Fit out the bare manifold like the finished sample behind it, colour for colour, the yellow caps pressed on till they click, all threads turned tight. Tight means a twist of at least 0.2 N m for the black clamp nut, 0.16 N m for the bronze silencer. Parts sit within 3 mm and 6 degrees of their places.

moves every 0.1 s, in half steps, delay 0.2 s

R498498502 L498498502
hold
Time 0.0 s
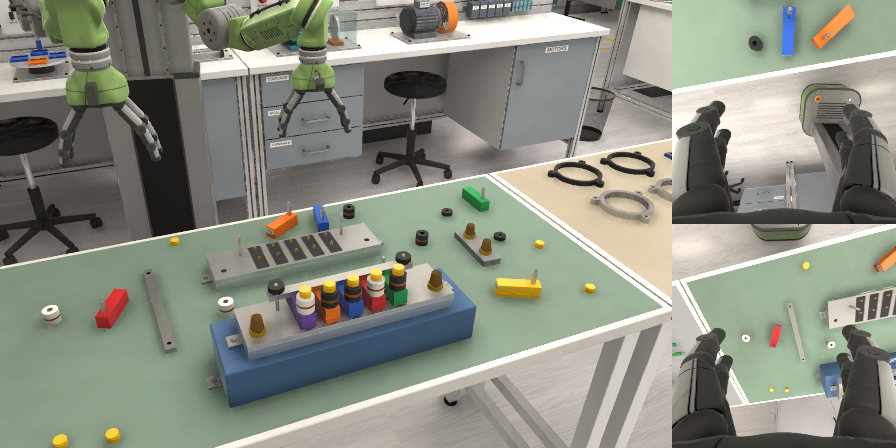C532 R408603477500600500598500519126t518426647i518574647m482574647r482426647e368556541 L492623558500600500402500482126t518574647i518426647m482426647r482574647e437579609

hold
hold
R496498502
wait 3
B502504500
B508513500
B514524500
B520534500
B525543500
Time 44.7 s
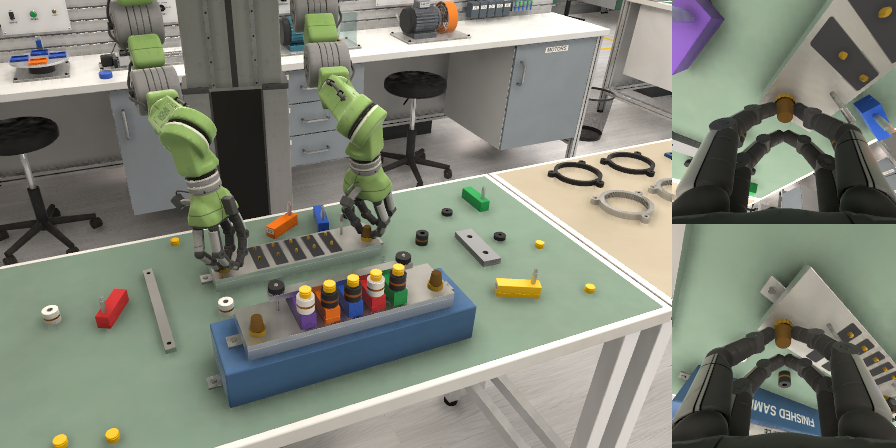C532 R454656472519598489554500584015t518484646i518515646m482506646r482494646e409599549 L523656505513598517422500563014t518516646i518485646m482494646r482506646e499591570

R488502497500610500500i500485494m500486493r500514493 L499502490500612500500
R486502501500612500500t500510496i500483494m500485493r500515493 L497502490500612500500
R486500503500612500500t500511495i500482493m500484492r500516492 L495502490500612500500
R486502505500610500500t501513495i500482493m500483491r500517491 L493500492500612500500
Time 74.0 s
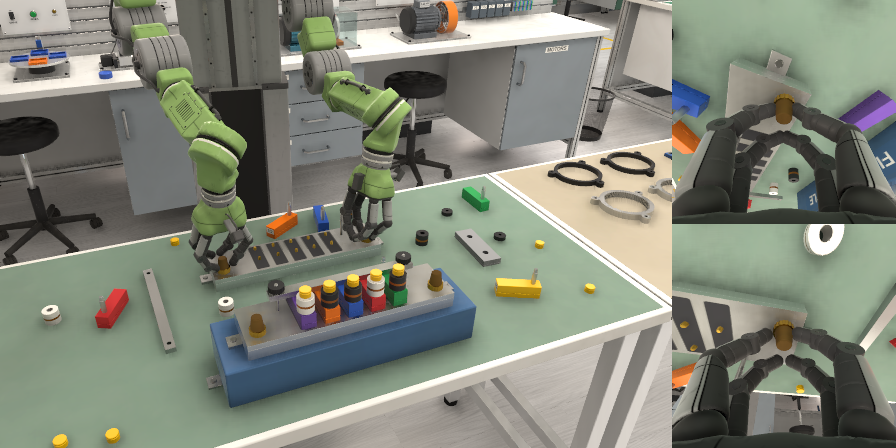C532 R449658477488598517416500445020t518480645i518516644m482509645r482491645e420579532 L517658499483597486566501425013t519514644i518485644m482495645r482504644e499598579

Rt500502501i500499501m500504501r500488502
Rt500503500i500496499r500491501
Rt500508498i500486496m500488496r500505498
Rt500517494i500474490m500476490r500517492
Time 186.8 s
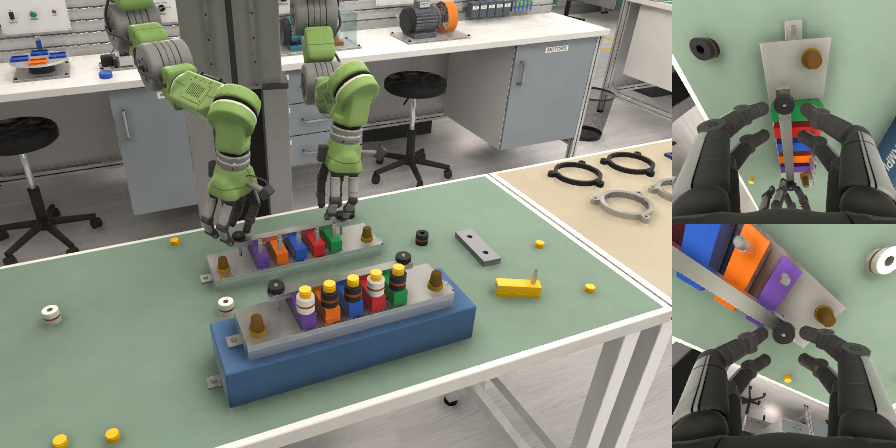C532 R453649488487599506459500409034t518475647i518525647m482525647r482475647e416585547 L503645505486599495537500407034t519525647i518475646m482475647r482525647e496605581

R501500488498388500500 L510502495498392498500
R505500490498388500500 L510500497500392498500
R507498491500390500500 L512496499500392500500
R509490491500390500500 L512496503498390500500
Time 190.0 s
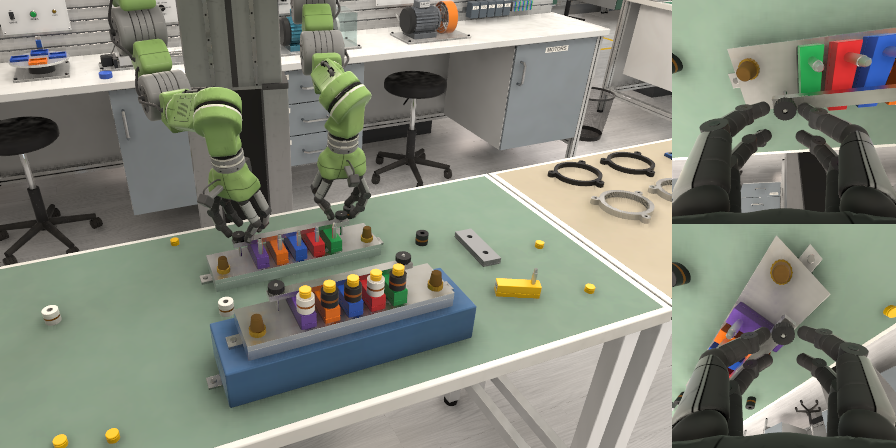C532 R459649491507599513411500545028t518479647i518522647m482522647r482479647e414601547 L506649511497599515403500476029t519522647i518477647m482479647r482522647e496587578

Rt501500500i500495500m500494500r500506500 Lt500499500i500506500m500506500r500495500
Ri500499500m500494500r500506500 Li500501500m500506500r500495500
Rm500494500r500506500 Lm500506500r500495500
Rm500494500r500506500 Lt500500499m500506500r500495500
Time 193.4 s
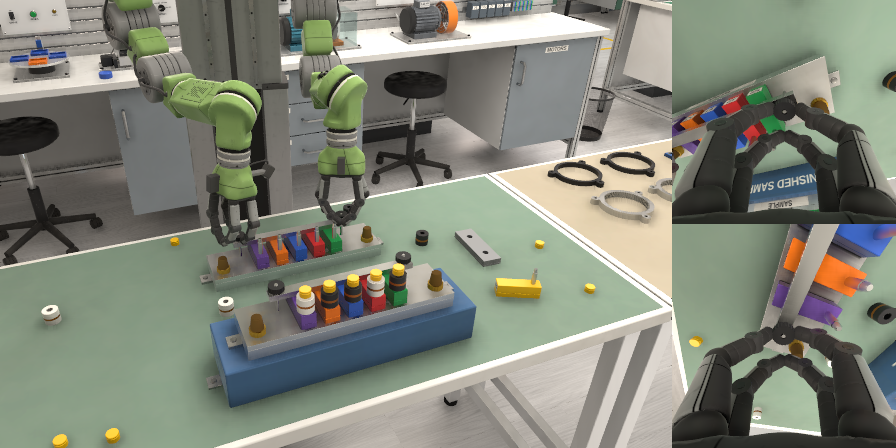C532 R454650484488599491560500420019t518482646i518518646m482506645r482495645e414592551 L507649502498599485599500487019t519518646i518483646m482496646r482506646e495603586

R501498516500610500500 L491498513500608498500
R503498516500610500500 L493498513500608500500
R505498514500610498500 L497498514502608500500
R507498514500606498500 L499498516500604500500
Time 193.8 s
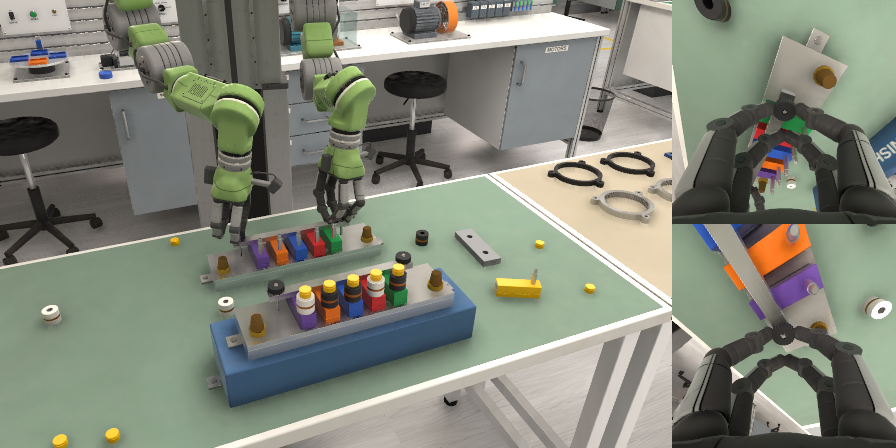C532 R453650487485599501491500400019t518482646i518518646m482506645r482495645e416585548 L504649504489599490566500425019t519518646i518483646m482496646r482506646e496604584

R509498509500592500500 L501498514500590500500
R510498505500576500500 L501498510500572500500
R510498499498560498500 L503500508500554500500
R510496495498544498500i499482493 L502500504500540500500
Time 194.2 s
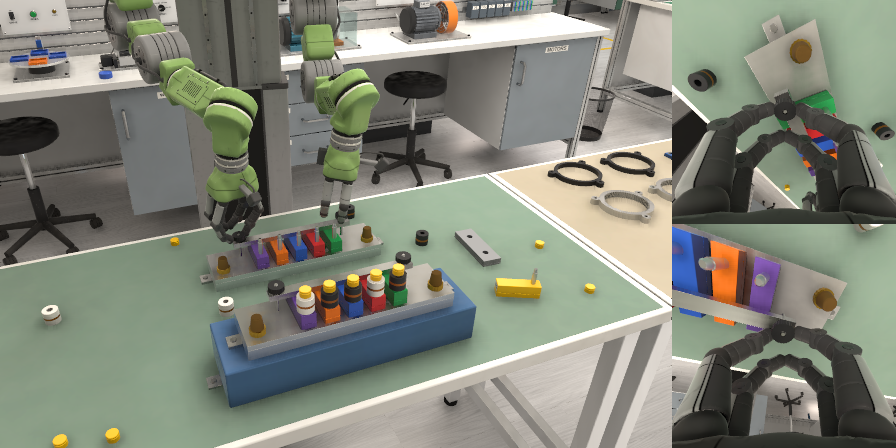C532 R454650490491599512423500437019t517482646i518517646m482506645r482495645e416580546 L503649507485599501493500400019t519519646i518483646m482496646r482506646e497604580

R509496491498526500500 L502500502500522500500
Rt503513495i500482493m500482491r500518491
Re498536502 Le500518496
R505496488496502498500 L500498500502500498500
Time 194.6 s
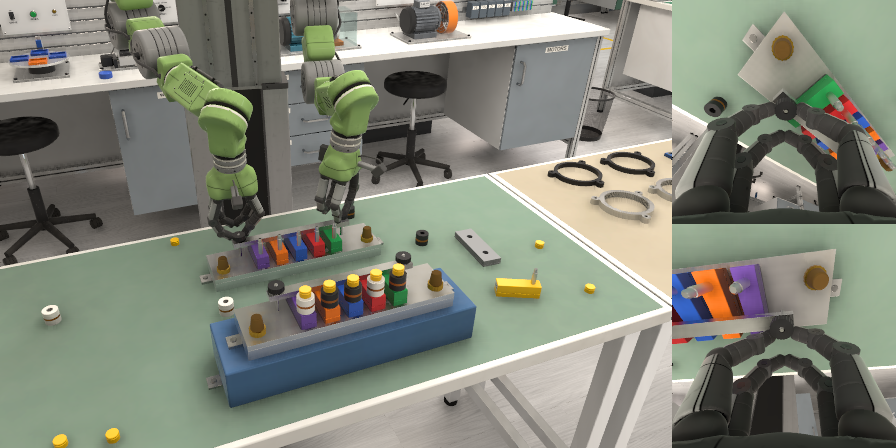C532 R455650493495599516404500472014t515484646i518514645m482506645r482495645e415578546 L503649509486599506456499410019t519519646i518484646m482496646r482506646e497604578

hold
hold
hold
Rt502509496i500486494m500486493r500514493 Lt500489496i501514494m500515492r500486493
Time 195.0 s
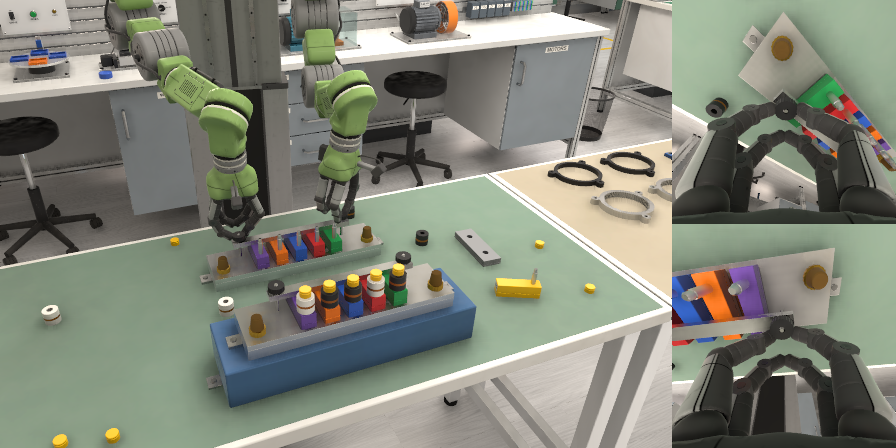C532 R455650493495599516404500473014t515485646i518515646m482506646r482495646e415579546 L503649509487599507455500411019t519519646i518484646m482496646r482506646e497606577

Rt501503499i500495498m500495498r500505498 Lt500496499i500505499m500505498r500495498
Rt500499500i500501500m500501500r500499500 Lt500501500i500499500m500499500r500501500
Rt501498500i500501500m500501500r500499500 Lt500501500i500499500m500499500r500501500
Rt501498500i500502500m500502500r500498500 Lt500502500i500498500m500498500r500502500
R505498492t502497500i500502500m500502500r500498500 Lt500502500i500498500m500498500r500502500
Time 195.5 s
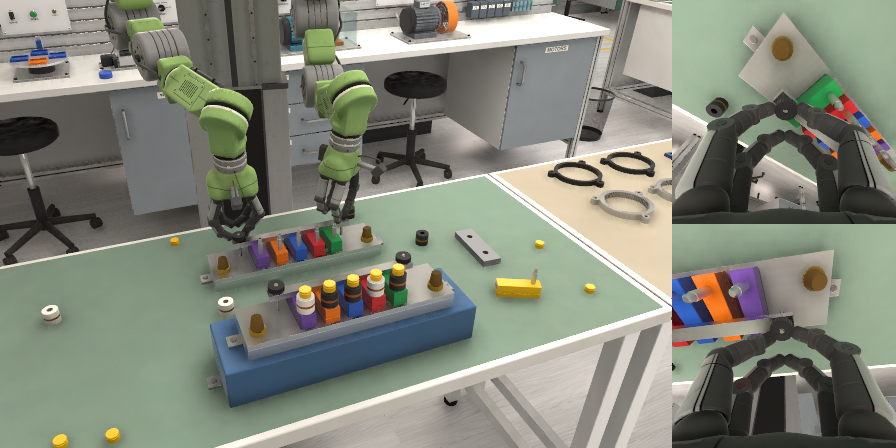C532 R455650492496599516404500473015t513484646i518516646m482507646r482494646e415579546 L504649509487599507455500410021t519520647i518483647m482495646r482507646e497606577

Rt502493500i500506500m500507500r500493500 Lt500506500i500495500m500493500r500507500
Rt505486501i500511500m500515500r500483500 Lt500507500i500493500m500485500r500515500
Rt505484501i500508500m500515500 Lt500504500i500495500m500483500r500514500
Rt504491501i500504501 Lt499500500
R498498502498496500500t502500500i500499500 L498500502498496500500t499497500r500505500
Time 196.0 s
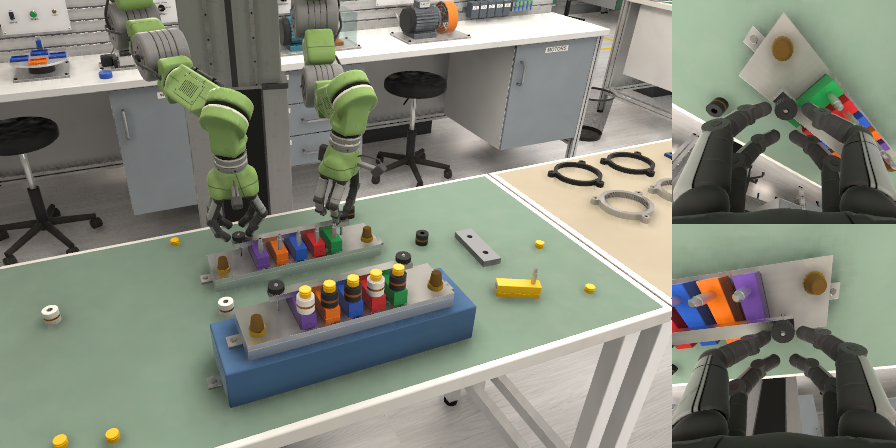C532 R456650491496599515404500473033t516475646i518524646m482517646r482484646e416579545 L504649509487599507456501410035t519528647i518477647m482485647r482517646e497606577

R496496504500478500500 L496496502498480500500
R494494502500458500500t501504501i500499500m500501501 L496494498500458500500t500498500
R492496497500436500500t500503500r500499500 L498488494500436500500
R489498493500416500500t500503500 L499484490500418500500
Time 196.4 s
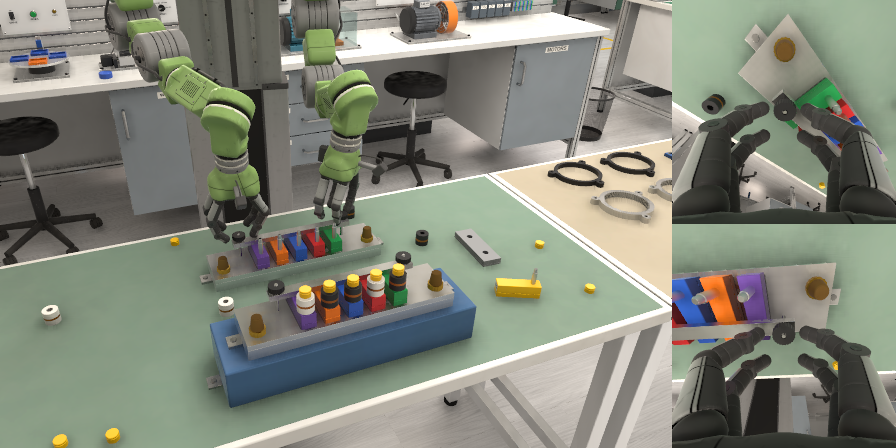C532 R456649491494599514407500463037t518472646i518525646m482525646r482476646e416579546 L503649508486599505466500406034t518526647i518476647m482475647r482525646e497606578

R489498491500402500500 L501482488500404500500
R491498491498394498500 L501482488498396500500
R493500490498390498500 L503488490498392500500
R495500490500390500500 L507496491500390500500
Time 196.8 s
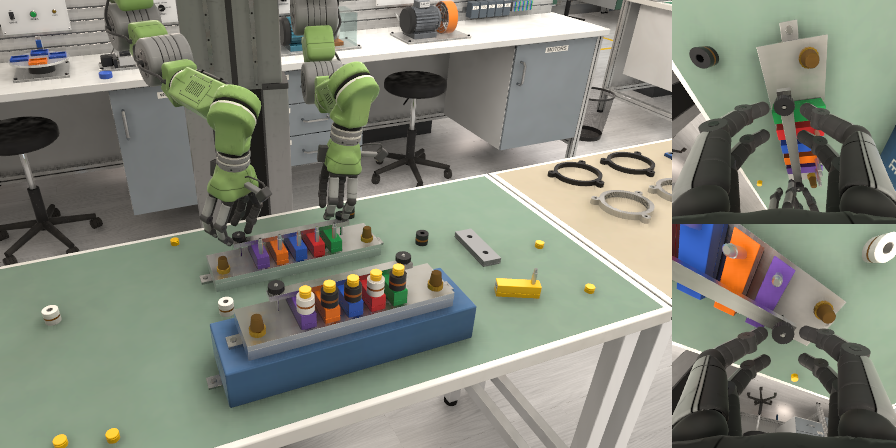C532 R453649489487599508449500414034t519475647i518525647m482525647r482475646e416582546 L504646505486599496529500404034t518525647i518476647m482475647r482525646e496604580

R499500488500390502500 L510504493500390500500
R503498486500388500500 L512508493498392500500
R505498488500388500500 L512502497498392500500
R507498491498390500500 L512490501500390500500
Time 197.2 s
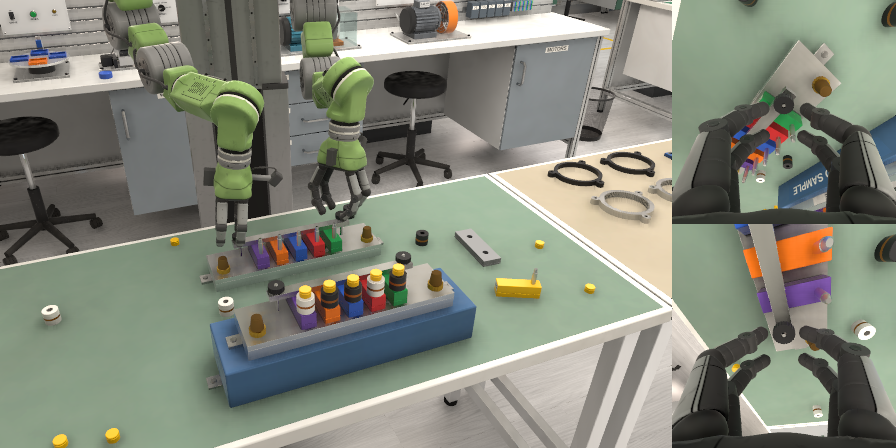C532 R453649485486599496530500404034t519475647i518525647m482525647r482475646e415587549 L506646503494599487590500457034t518525647i518476647m482475647r482525646e496603584

R510490495498390500500 L512490505500392500500
R510482495500390500500 L511496507498392500500
R512482497500390500500 L511506507498390500500
R514484499500388500500 L509514509500390500500
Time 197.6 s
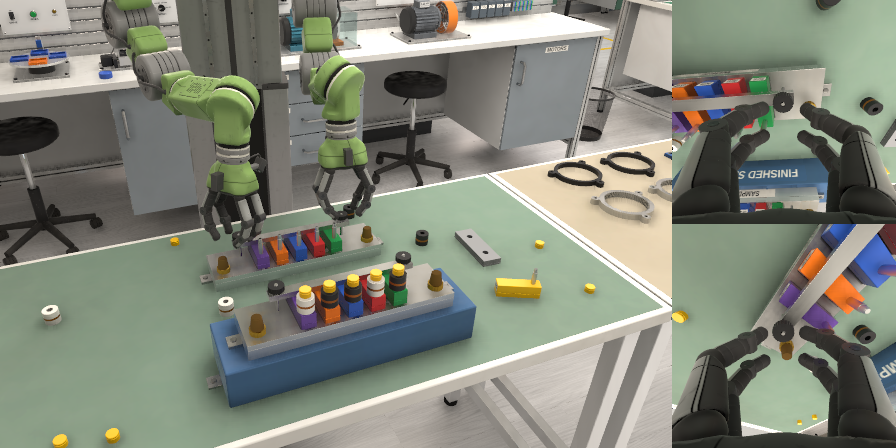C532 R455647483494599486591500458034t519475647i518525647m482525647r482475646e413592553 L509645503506599486593500537034t518525647i518476647m482475647r482525646e495601586

R512490503500390500500 L507516512500392500500
R512496505500390500500 L505516516500392500500
R511504509500390500500 L501510516500390500500
R509506511500390500500 L499504516498390500500
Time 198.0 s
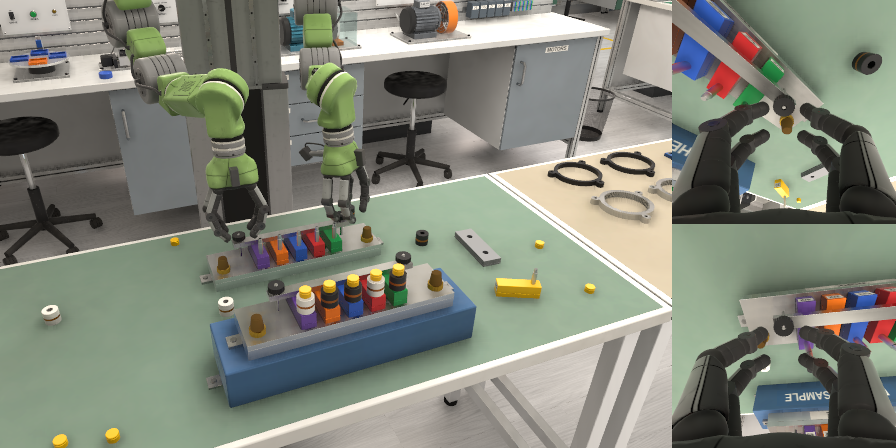C532 R458645483505599486596500529034t519475647i518525647m482525647r482475646e411594554 L511647505514599493545500589034t518525647i518476647m482475647r482525646e495598585

R507500514498390500500 L497500514498392500500
R505492514498390500500 L495498514500390500500
R501494516500388500500 L491498513500390500500
R499498516500390500500 L489498513498392500500
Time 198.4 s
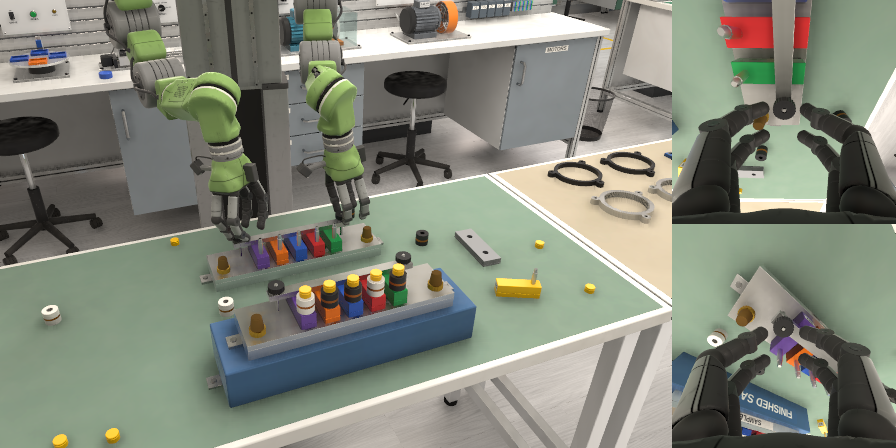C532 R461646485514599493543500590034t519475647i518525647m482525647r482475646e410596553 L511649508514599505466500594034t518525647i518476647m482475647r482525646e495593581

R495504514500392500500 L487498509498392500500
R493508515500394500500 L486498507500394500500
R493514513500410500500 L488498505500410500500
R495516508500428500500 L490500503500428500500
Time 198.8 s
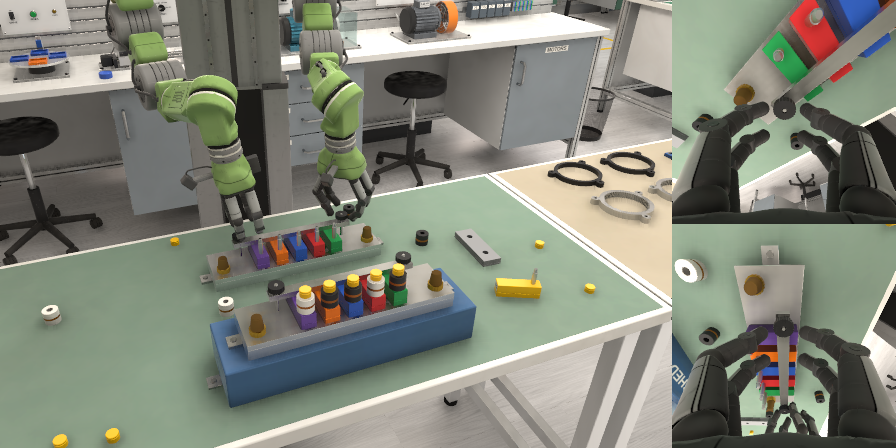C532 R461645488514599506462500592034t519475647i518525647m482525647r482475646e412596550 L509649511506599514408500538034t518525647i518476647m482475647r482525646e496587579

R494514506500442500500 L492500501500444500500
R494510504500458500500 L494500500500460500500
R496506504500478500500 L496500500498478500500
L498500502498492500500
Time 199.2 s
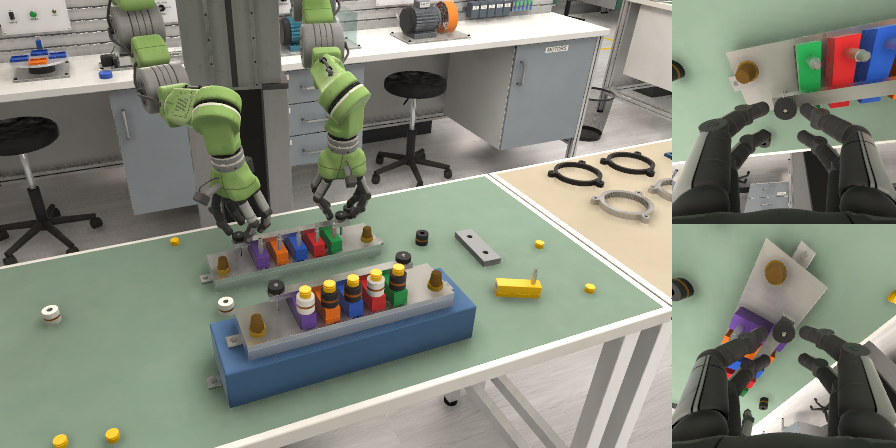C532 R459649490508599513415500553034t519475647i518525647m482525647r482475646e413597547 L506649511497599515402500478034t518525647i518476647m482475647r482525646e496583578

R498498502e502520498 Le502526498
R498498502498500500500
Le502522496
hold
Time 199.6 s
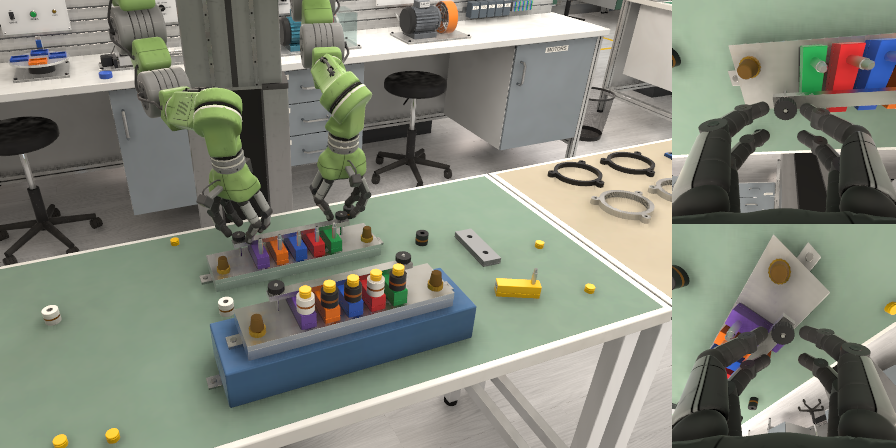C532 R459650491507599513412500548034t519475647i518525647m482525647r482475646e414599547 L506649511496599514404500472034t518525647i518476647m482475647r482525646e496583578

Le502512496
hold
hold
Rt500503500i500497500m500496499r500502500 Lt500497500i500503500m500503500r500497500
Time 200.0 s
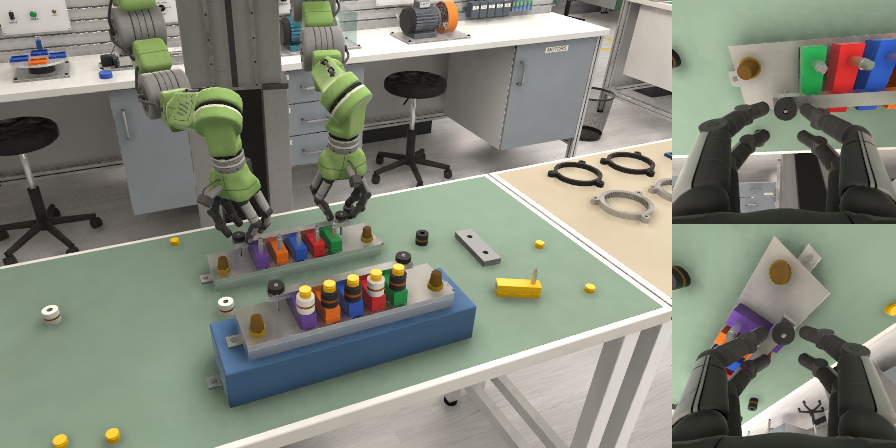C532 R459650490507599513412500548034t519475647i518525647m482525647r482475646e414600547 L506649511496599514404500472034t518525647i518476647m482475647r482525646e496585578

Rt500505500i500495500m500494499r500504500 Lt500495500i500506500m500505500r500495500
Ri500495500m500494500 Lt500495500
Rt500505500i500495500m500495500r500504500 Lt500495500i500506500m500505500r500495500
Rt500505500i500495500m500496500r500504500 Lt500499500i500506500m500505500r500495500
Rt500502500i500495500m500495500r500504500 Li500503500m500505500r500495500
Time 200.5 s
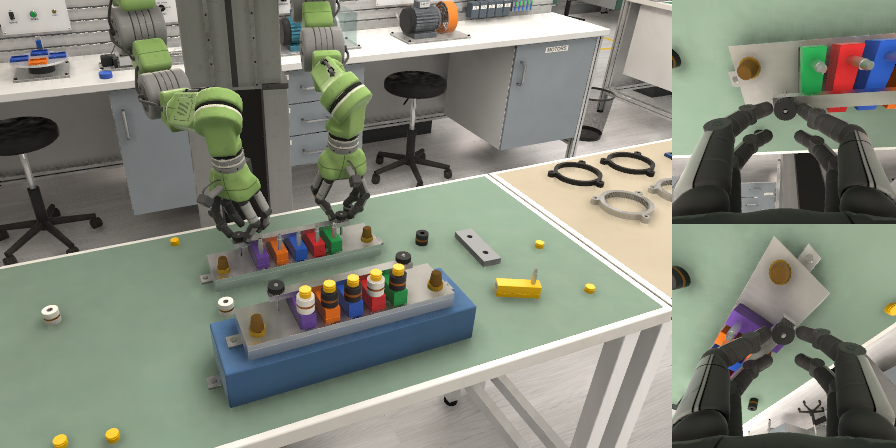C532 R459650490507599513412500548025t519480646i518521647m482520646r482478646e414600547 L506649511496599514404500472025t518521647i518480647m482479647r482521646e496585578

Rt500499500i500499500m500495500r500504500 Li500501499m500505500r500495500
Rm500495500r500504500 Li500500499m500505500r500495500
Ri500500499m500495500r500504500 Lm500505500r500495500
Rm500495500r500504500 Lm500505500r500495500
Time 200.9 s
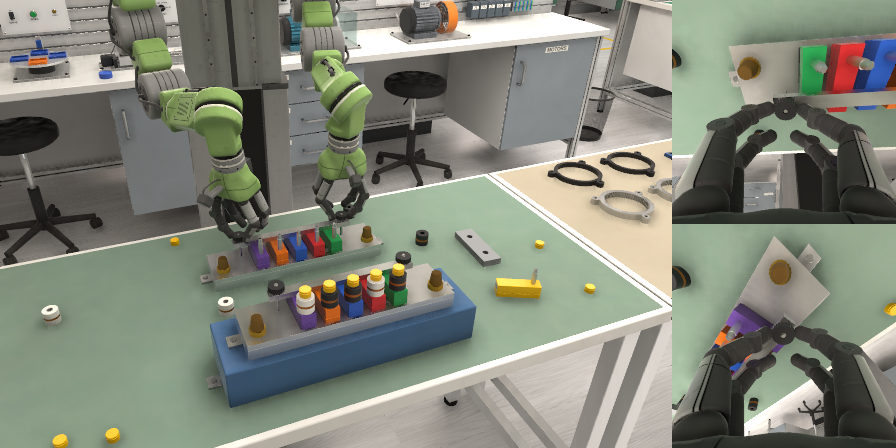C532 R459650490507599513412500548023t519480647i518519647m482515647r482483646e414600547 L506649511496599514404500472024t518521647i518482647m482485647r482515647e496585578

Rm500495500r500504500 Lm500505500r500495500
Rm500495500r500504501 Lm500505500r500495500
Rm500495500r500504501 Lm500505500r500495500
Rm500495500r500505500 Lt500498499i500502499m500501499r500499499
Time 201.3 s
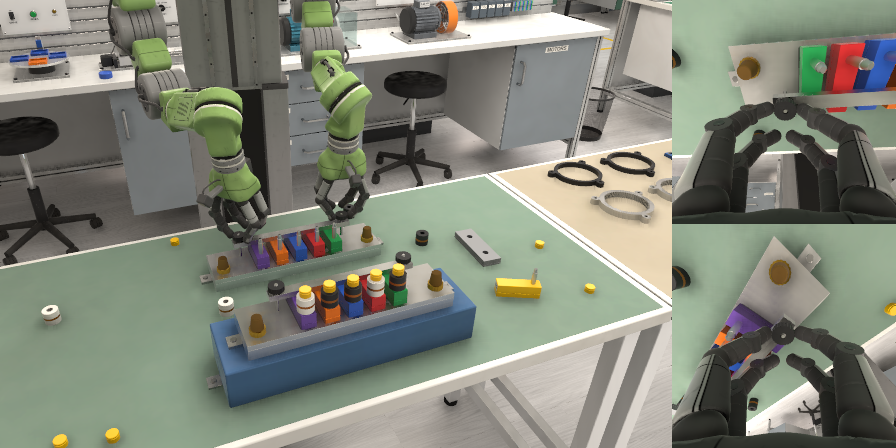C532 R459650490507599513412500548024t519480647i518520647m482509647r482487646e414600547 L506649511496599514404500472024t518521647i518481647m482490647r482510647e496585578

Rm500497500r500506500 Lt500493497i500509497m500507496r500493496
Rt500501500m500499500 Lt500488496i500516494m500514493r500486493
Rt500506498i500492498m500492496r500508496 Lt500485495i500521492m500518491r500482491
Rt500512496i500485495m500485492r500514492 Li500520492
R500498502500504500500t500515494i500480492m500480489r500519489 L500498502500504500500t500486495
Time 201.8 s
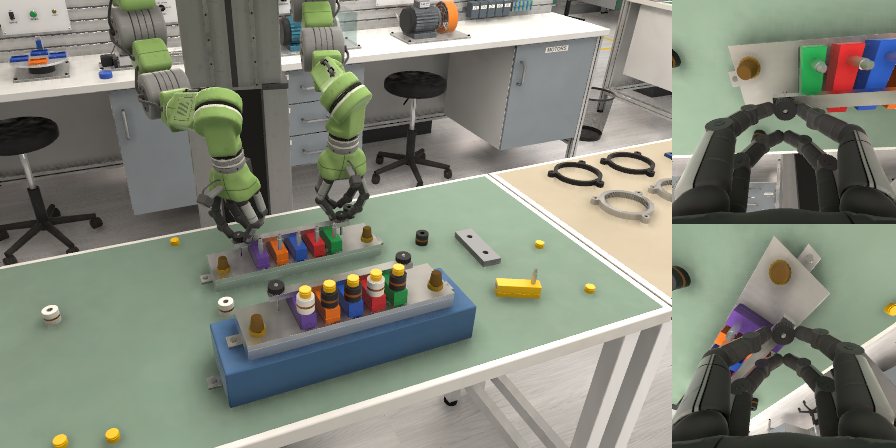C532 R459650490507599513412500548024t519480647i518520647m482505647r482491647e414600547 L506649511496599514404500472022t518520646i518482646m482494646r482506645e496585578

R502498500500520500500 L502498502500520500500
R504498498500542500500i500480492m500481490 L504498502500540500500
R504498496500566498500 L508498501500564500500
R506498494500584498500 L510498501500582500500
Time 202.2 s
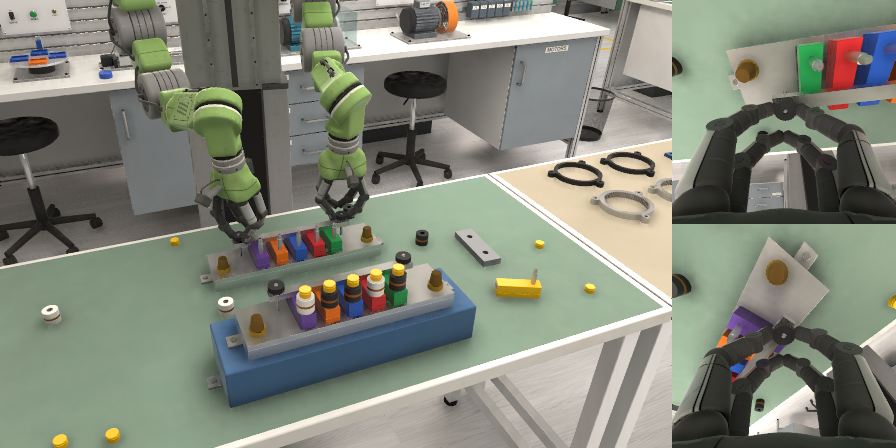C532 R459650490508599512418500557019t519482646i518518646m482504646r482493646e414600547 L507649511497599515402500482020t518519646i518483646m482495645r482505645e496585578

R505498490500598500500 L510498499500596498500
R503498490500606500500 L512498497500604498500
R501498488500610500500 L510498493500608500500
R497500486500610500500 L507498491500608500500
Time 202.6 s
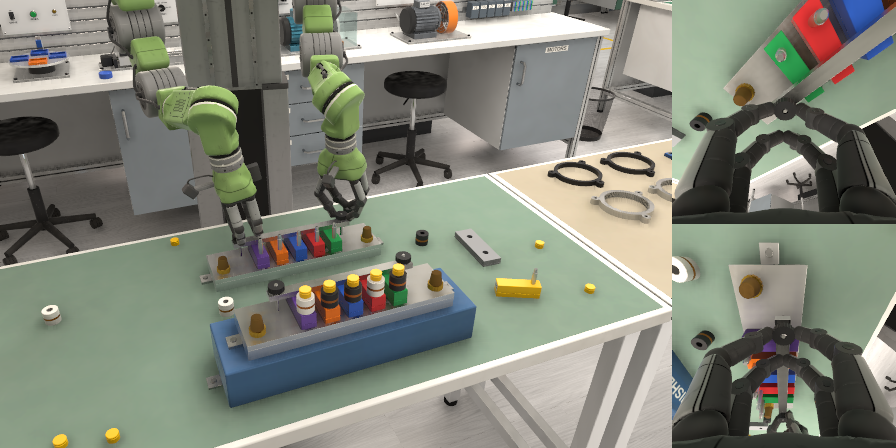C532 R461650488515599505470500595019t518482646i518518646m482504646r482493646e412600549 L509649510507599513411500545020t518519646i518483646m482495645r482505645e496588578

R495498488500610500500 L505498492500608500500
R491498489500612500500 L503500490500610500500
R489498491500610500500 L501500488500610500500
R487498493500610500500 L499498488500610500500
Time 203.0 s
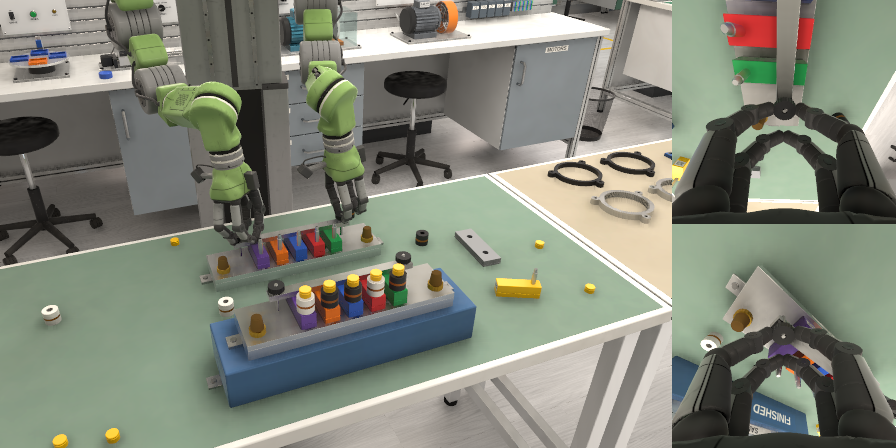C532 R461650485513599493551500586019t518482646i518518646m482504646r482493646e410599553 L511649508515599504472500596020t518518646i518483646m482495645r482505645e495593581

R486500495500612500500 L495498490500610500500
R484500499500612500500 L493500490500608500500
R484500501500610500500 L491500493500608500500
R484500503500610500500 L488498495500610500500
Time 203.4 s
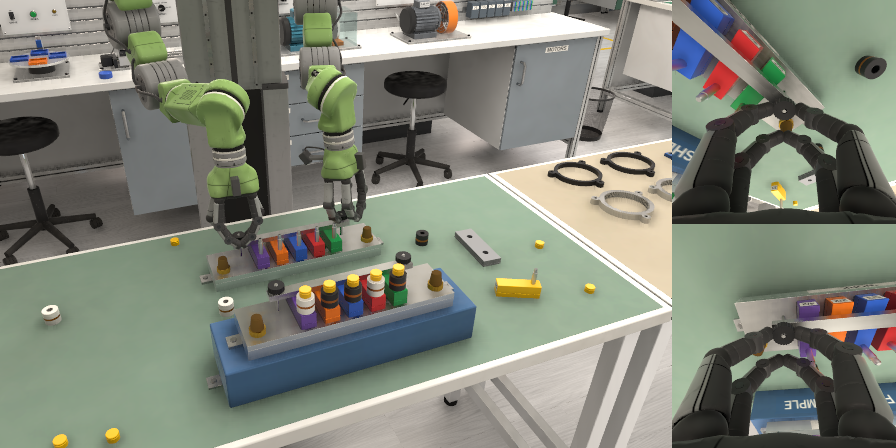C532 R458650483505599486595499530019t518482646i518518646m482504646r482493646e411597554 L511649505513599493542500591020t518518646i518482647m482495645r482505645e495597585

R484500507500610500500 L488498497500610498500
R487500509500610500500 L486500499500608498500
R489500513500612500500 L486500503502608500500
R491498515500612500500 L486498505502610500500
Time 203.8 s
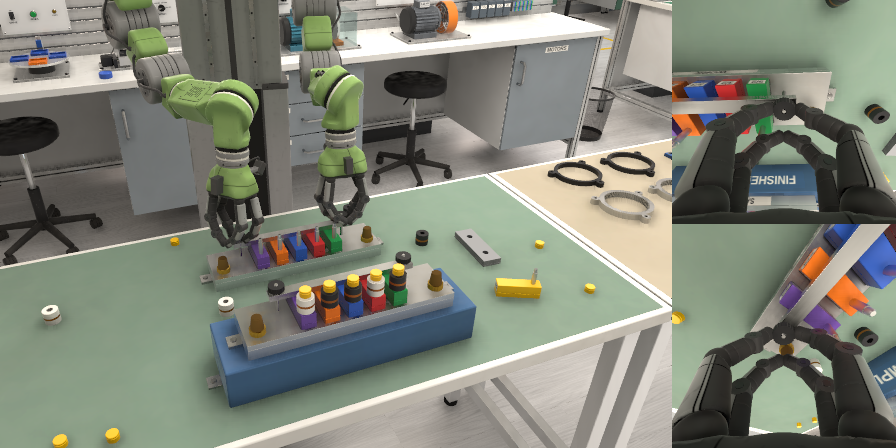C532 R454650483492599488581499441019t518483646i518518646m482504646r482493646e413594553 L508649502503599485598500521020t518518646i518482647m482495645r482505645e495600587

R495498514502610500500 L486498507500610500500
R497498516502610500500 L489498509500608500500
R499498516500612500500 L491498513500610500500
R503498516500610500500 L493500515500610500500
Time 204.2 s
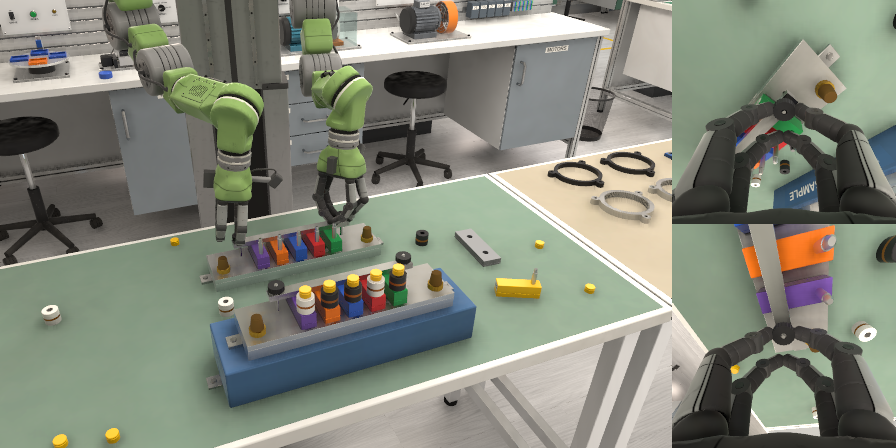C532 R453650486486599499510500400019t518482646i518518646m482504646r482493646e415588549 L505650503492599487582500443019t518518646i518482647m482495645r482505645e495602586

R505498514500610500500 L495500514500608500500
R507498514500606500500 L497498514502604500500
R509498509500590500500 L499498514502588498500
R510498503500574498500 L501498512500570500500
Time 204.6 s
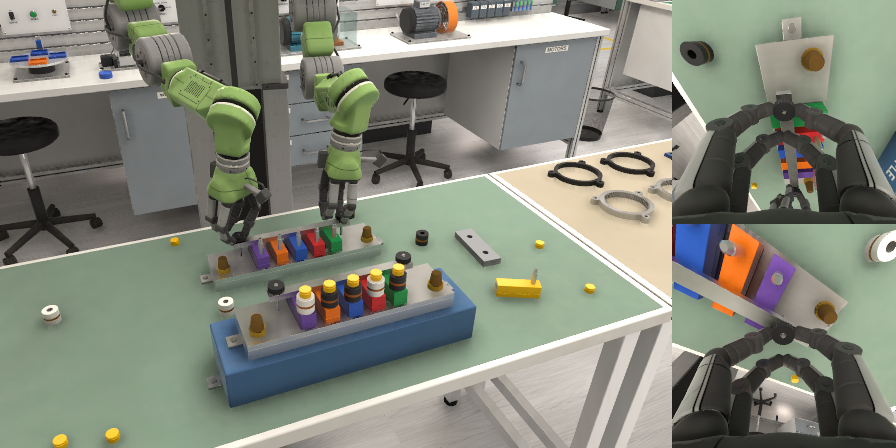C532 R453650489488599509441500419019t518482646i518517646m482504646r482493646e416582546 L503650506485599496524499403019t518518646i518482646m482495645r482505645e496602582

R512498499498560498500 L503500508500554500500
R512498495498546500500 L502500506500542500500
R509498489498526500500 L500500502500522500500
Re500520500 L500500500e502524494
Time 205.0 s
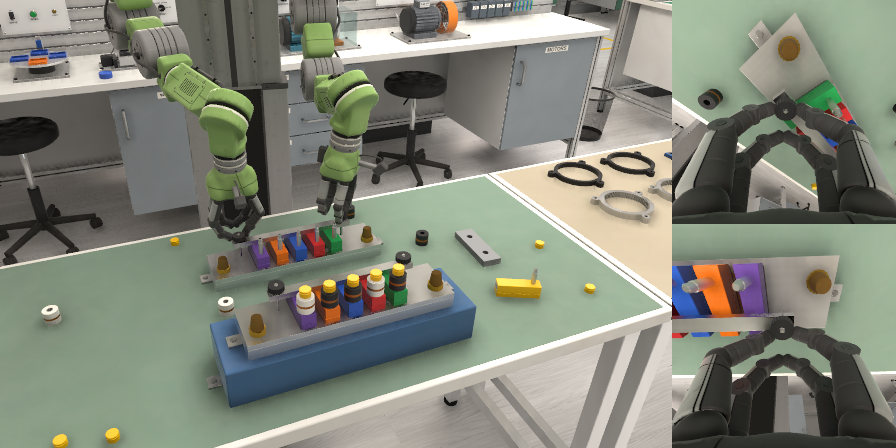C532 R454650492495599515407500464016t515483646i518515646m482504646r482493646e415578546 L503650508486599504469500405019t518519647i518484646m482495645r482505645e497602579

R507498487496504498500 L500500500502500500500
hold
hold
Rt502509497i500487495m500485493r500515493 Lt500489496i500514494m500513494r500488494
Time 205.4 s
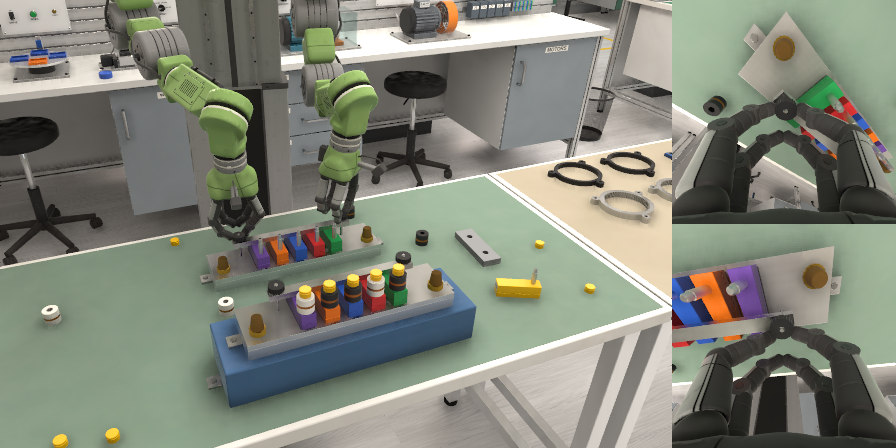C532 R455650493496599516403500474014t515484645i518515646m482504646r482493646e415579546 L503650509487599506458500409019t519519647i518484646m482495645r482505645e497605578

Rt501503499i500496499m500495498r500505498 Lt500496499i500505498m500504498r500496498
Rt500499500i500501500m500501500r500499500 Lt500501500i500499500m500499500r500501500
R505496488t501498500i500501500m500501500r500499500 Lt500501500i500499500m500499500r500501500
Rt502497500i500501499m500502499r500498499 Lt500502500i500498500m500498500r500502500
Rt502496500i500502499m500502499r500498499 Lt500502500i500498500m500498500r500502500
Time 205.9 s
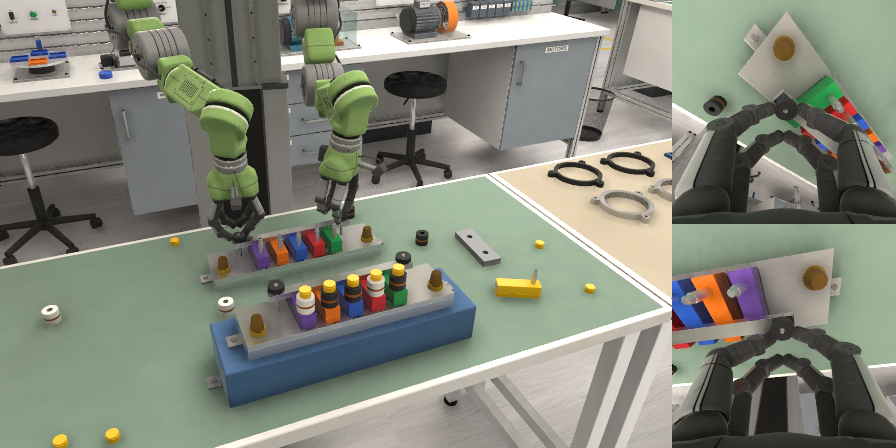C532 R455650492496599516403500475016t513485645i518517646m482505647r482492647e415579546 L503650509487599506459500409022t519521647i518483646m482493646r482507646e497605578

Rt503492501i500506500m500507500r500493500 Lt500505500i500495500m500493500r500507500
Rt503486501i500510501m500516501r500485501 Lt500507500i500493500m500484501r500516501
Rt506484501i500508501m500517501r500486501 Lt500504500i500495500r500515501
Rt506483502i500504501 Lt500500499i500497500m500489501
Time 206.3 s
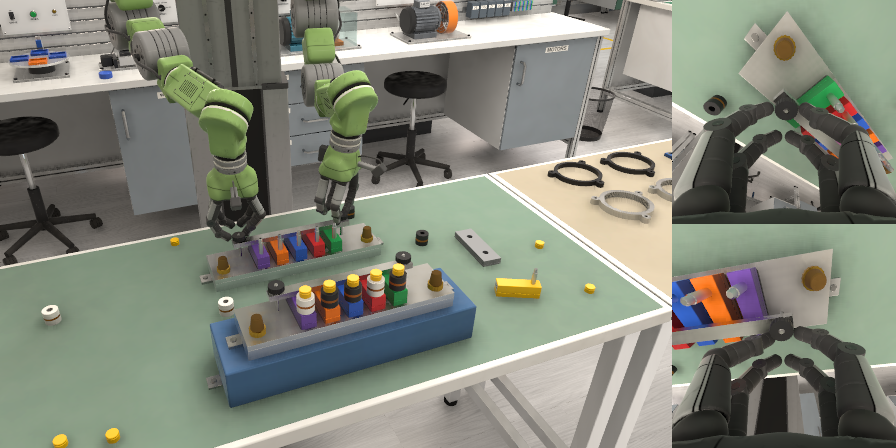C532 R455650492496599516403500475020t513483645i518519645m482508646r482489646e415579546 L503649509487599506459500409027t519524647i518480647m482491646r482509646e497605578

R502502498t504495501i500500501 Lt500497499r500505500
Rt501503501i500499500r500498500
Rt500506501
Rt500506500 Lm500499500r500501500
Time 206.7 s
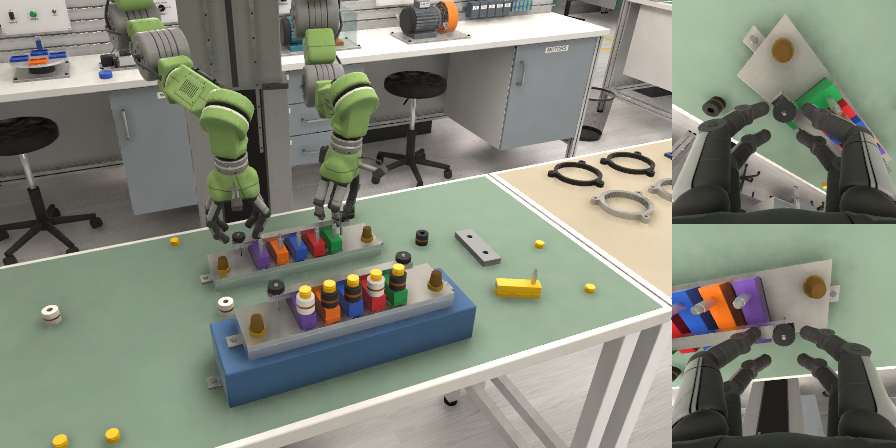C532 R456650490497599515403500475042t519467646i518526647m482524647r482476647e416579545 L504650508486599507459500409035t519526646i518475647m482476647r482524646e497605578

Rt500505500
hold
R498500500500496500500 L500498500500496500500
R496498500500480500500 L498496498500480500500
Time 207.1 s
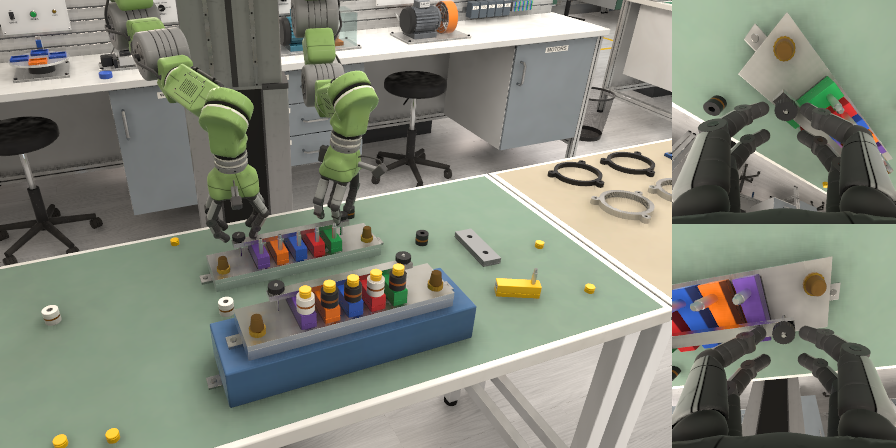C532 R456650491497599514403500475036t519473647i518525646m482525647r482475647e415579546 L504650509487599506459500409034t519525646i518475647m482475647r482525646e497605578

R494496500500462500500 L498492496500460500500
R492494499500440500500 L498484494498436500500
R490496497500420500500 L497478492498416500500
R489498493498404500500 L499480490500402500500
